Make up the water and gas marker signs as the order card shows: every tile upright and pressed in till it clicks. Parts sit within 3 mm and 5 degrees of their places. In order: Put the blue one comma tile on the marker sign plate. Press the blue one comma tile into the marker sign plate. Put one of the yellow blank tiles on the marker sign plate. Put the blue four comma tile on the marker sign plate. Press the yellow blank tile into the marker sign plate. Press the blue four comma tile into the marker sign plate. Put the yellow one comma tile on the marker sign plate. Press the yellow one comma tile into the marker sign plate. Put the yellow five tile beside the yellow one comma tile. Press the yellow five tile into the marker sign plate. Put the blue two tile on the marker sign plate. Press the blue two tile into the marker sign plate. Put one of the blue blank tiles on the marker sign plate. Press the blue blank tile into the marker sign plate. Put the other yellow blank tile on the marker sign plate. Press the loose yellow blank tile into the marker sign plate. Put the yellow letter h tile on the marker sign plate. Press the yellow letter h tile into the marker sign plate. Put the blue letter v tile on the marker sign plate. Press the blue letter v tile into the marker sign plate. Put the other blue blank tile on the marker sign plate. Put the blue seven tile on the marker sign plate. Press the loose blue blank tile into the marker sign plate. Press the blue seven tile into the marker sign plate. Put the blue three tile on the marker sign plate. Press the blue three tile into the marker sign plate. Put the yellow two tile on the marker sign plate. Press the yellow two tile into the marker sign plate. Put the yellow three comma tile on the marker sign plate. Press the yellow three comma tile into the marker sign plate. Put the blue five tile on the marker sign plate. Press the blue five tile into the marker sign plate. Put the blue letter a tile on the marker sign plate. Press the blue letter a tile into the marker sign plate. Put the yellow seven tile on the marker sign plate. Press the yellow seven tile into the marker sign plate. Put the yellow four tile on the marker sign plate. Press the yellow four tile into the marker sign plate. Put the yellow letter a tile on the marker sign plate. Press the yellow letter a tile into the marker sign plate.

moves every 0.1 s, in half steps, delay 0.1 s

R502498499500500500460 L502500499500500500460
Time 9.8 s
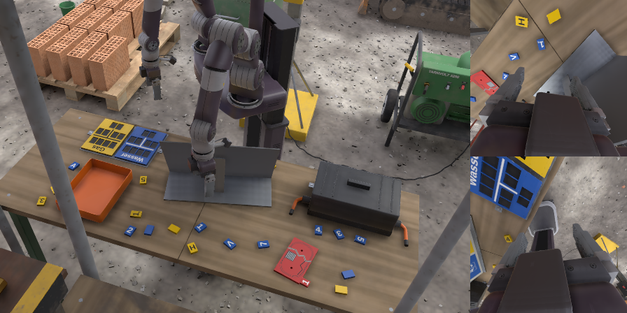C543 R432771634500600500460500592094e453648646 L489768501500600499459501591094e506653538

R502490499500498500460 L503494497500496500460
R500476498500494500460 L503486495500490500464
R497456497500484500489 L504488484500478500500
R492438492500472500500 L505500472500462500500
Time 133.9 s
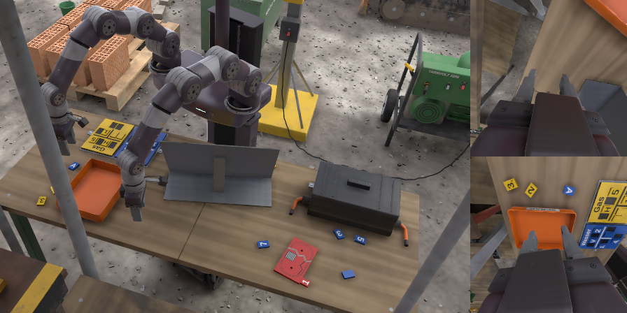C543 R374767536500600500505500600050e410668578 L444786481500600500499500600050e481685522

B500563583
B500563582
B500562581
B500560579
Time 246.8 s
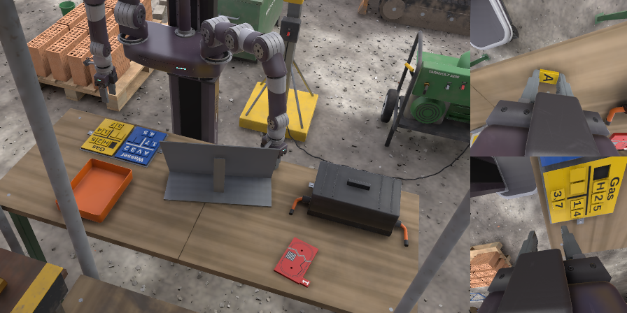C543 R384781636499600499469499405050e390656647 L555812570500600500570500429037e541689590

R503506513e501506504 L485466503
R500508508e500508502 L469462507500504500500
Re500506502 L444468511500508500500
L417474513500512500500
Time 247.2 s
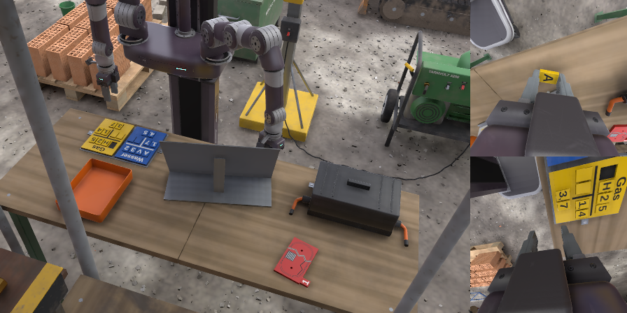C543 R386782638499600500469500405050e391657648 L551805570500600500569500428037e538683591

L391482517500518500500
L375484517500522500500
R498500501 L366486519502526500500
L366486519502526500500
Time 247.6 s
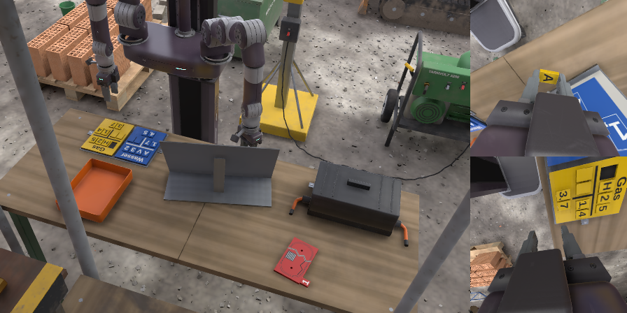C543 R386782638499600500469500405050e391657649 L527802573501600499559499419037e525676587

L366488519500526500500
L365492521500526500500
L366492519500526500500
L366492517500526502500
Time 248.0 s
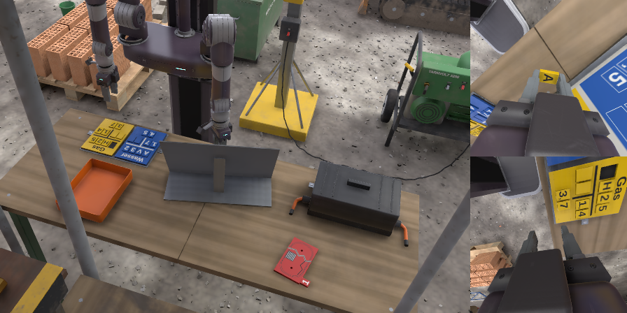C543 R385782638499600500469500405050e391657649 L498800578501600500542499409037e501673583

L366494517500526502500
L366496517501526502500
L366498517501526502500
L367500515500526502500
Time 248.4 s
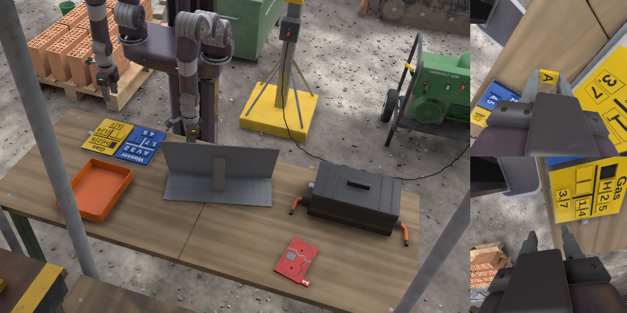C543 R385782638500600500469500405050e391657649 L470799582500600500524500403037e475672587

L367502515500526500500
L367502515500526500500
L364504517500526502500
L362506518500526502500
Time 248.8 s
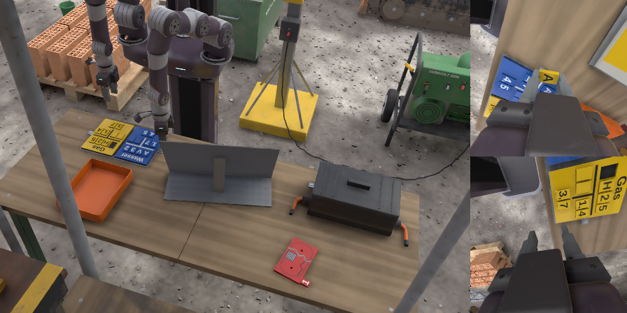C543 R385782638500600500469500405050e391657649 L442800585501600500505500400037e454673596

L362506518500526502500
L366506517500526502500
L373504515500526502500
L383504515501526502500
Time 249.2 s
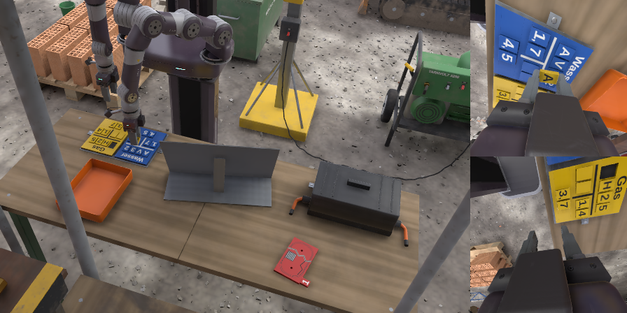C543 R385782638500600500469500405050e391657649 L413801589501600499487500401037e439679607

L402506513501522502500
L421510510500518502500
L445514505499512504500
L466518504500508502500
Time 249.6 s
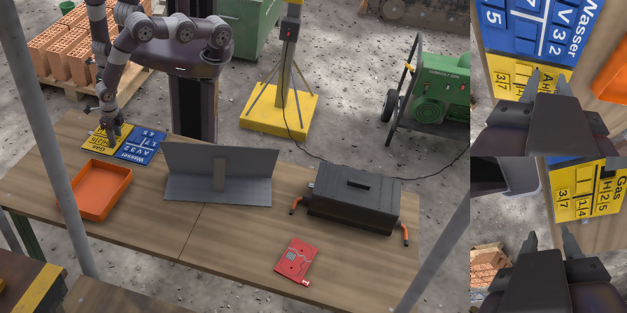C543 R385782638500600500469500405050e391657649 L394803592501600499472500404037e430688613

L485516503500504502500
L496508501500502502500
L502502500
hold
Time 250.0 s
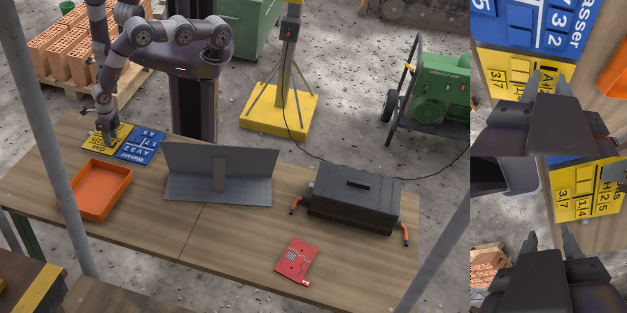C543 R385782638500600500469500405050e391657649 L391806592500600500469500405037e428693614

L502500500
hold
L502498500
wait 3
R504498501 L504498501
R506498499 L506498499
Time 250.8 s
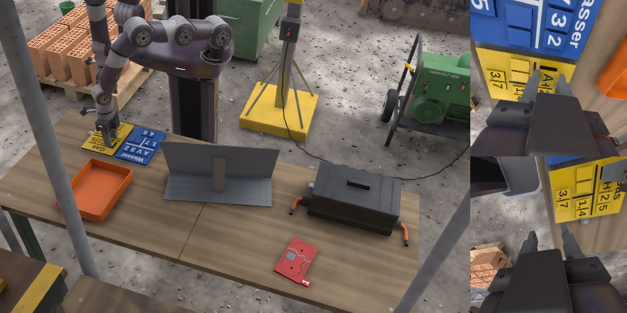C543 R385783638500600500469500405050e391657649 L391806592500600500469500405037e428693614

hold
hold
hold
hold
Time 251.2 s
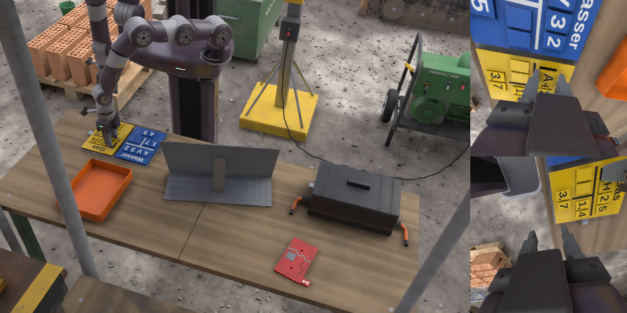C543 R385782638500600500469500405050e391657649 L391806592500600500469500405037e428693614

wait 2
L501506502
L501514504
L499518504
L500516502
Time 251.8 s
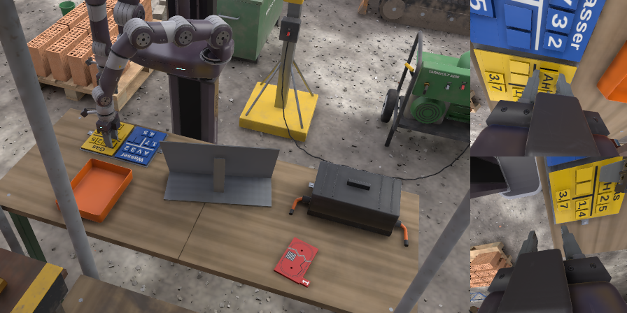C543 R385782638500600500469500405050e391657649 L391808592500600500469500405037e428694614

L503514503
L504510501502500500510
L502504500502500500508
hold
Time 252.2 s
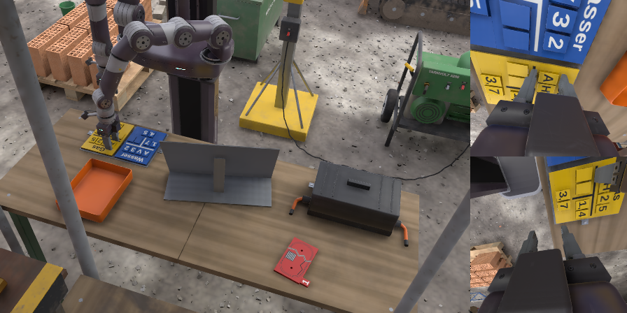C543 R386782638500600500469500405050e391657649 L391811593500600500469500405046e428697613

hold
hold
L501488502
L503478503
L504482501
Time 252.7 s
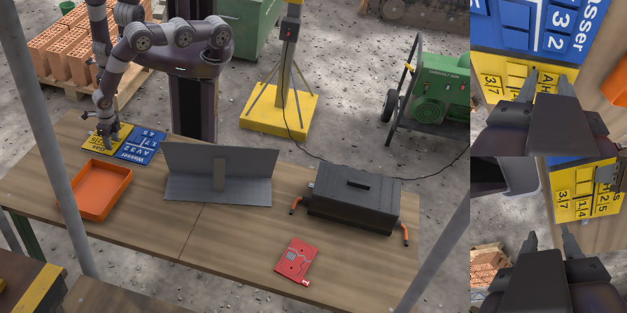C543 R385783638500600500469500405050e391657649 L391811593500600501469501405045e428697613

hold
hold
L502500500500500500479
hold
